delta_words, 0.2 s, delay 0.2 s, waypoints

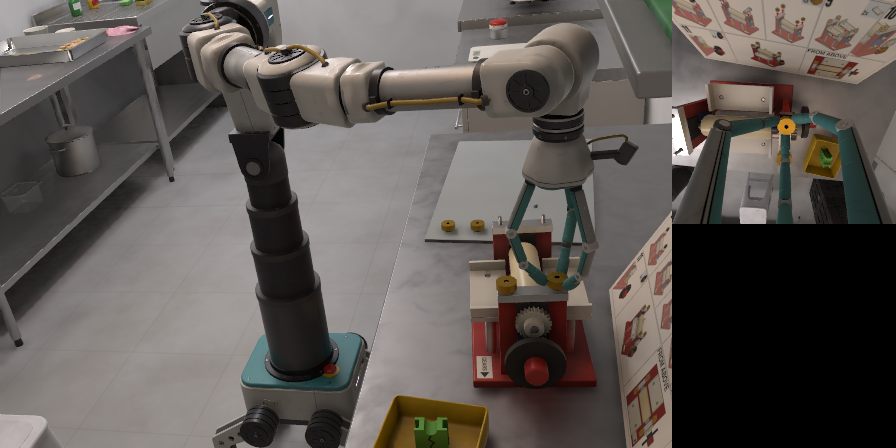R 223 552 836, 0 100 0, -58 0 -82, 21, tips 0 -13 199, 17 10 199, -15 11 199. Base. Camera 727, -6 46 89, 99 13 0

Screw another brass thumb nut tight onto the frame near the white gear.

R left 1 down 3 cw 61 close 14t499511497i478495493m522485490 B500500500
